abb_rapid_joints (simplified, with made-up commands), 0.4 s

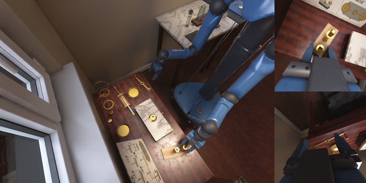R joints 2 4 111 0 -91 -172, 535 -231 63, 40 -1 -92, 16 99 5, 94. L joints 19 20 94 3 -80 -5, 639 392 109, 54 13 -83, 24 -97 0, 46. Torso joints 644. Base. Camera 908 380 1054, -16 -46 -88, -90 43 -6
T_ROB_R: MoveAbsJ [2.0,4.1,110.7,0.0,-91.4,-172.3], v10, fine, tool0;
T_ROB_R: g_MoveTo 94.0;
T_ROB_L: MoveAbsJ [18.6,19.7,94.3,2.9,-80.4,-4.5], v10, fine, tool0;
T_ROB_L: g_MoveTo 46.2;
Set_torso [644.0];
Set_base [0.0,0.0,0.0];

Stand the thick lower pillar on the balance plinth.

T_ROB_L: MoveAbsJ [18.5,19.9,92.3,2.9,-78.5,-4.6], v30, fine, tool0;
Set_base [0.2,0.0,0.0];
